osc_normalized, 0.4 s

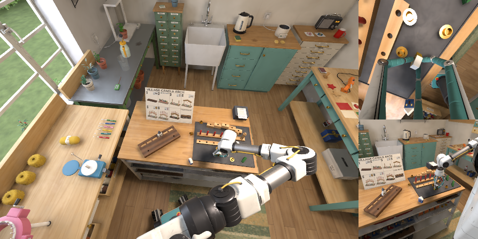R 320 -485 42, 0 0 -100, -86 52 0, 22, tips 0 -21 199, 13 8 200, -13 8 200. Base. Camera 51 -28 1174, 51 -23 -83, -40 -91 0

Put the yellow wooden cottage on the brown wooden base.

[0.000, 0.000, 0.000, 0.000, 0.000, 0.000, 0.98, 0.000, 0.027, 0.001, -0.035, -0.028, 0.001, 0.028, -0.026, -0.005, 0.000, 0.000, 0.000]
